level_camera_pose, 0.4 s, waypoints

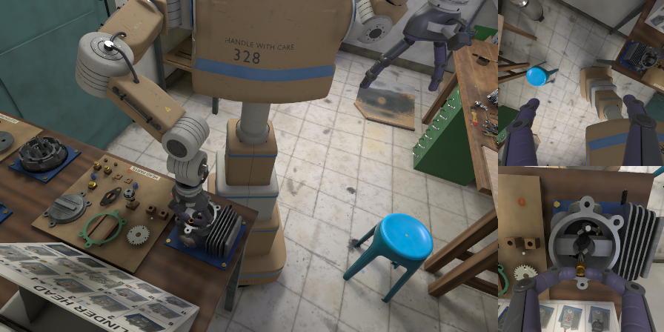R -80 708 424, 0 100 0, 93 0 -37, 10, tips 0 -14 130, 0 13 131. L 341 305 527, 0 100 0, -100 0 -9, 126, tips 0 75 146, 0 -74 147. Base. Camera 790, 8 74 67, 99 -10 0
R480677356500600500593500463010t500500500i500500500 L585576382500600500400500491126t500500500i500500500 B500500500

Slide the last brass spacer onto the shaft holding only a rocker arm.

R480678356500600500593500463000t500508495i500487493
